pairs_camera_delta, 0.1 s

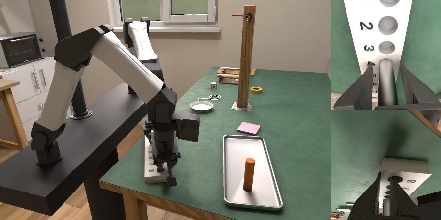R 2 186 788, 2 60 80, -100 8 -4, 17. L -27 113 916, 11 98 17, 98 -14 16, 50. Camera 1300, -5 -91 -41

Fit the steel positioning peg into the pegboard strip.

R: rotation rx=-0.1 ry=+0.0 rz=+0.0 grip=-1 | L: position x=-1 y=+0 z=+4 rotation rx=+0.4 ry=-0.1 rz=+0.1
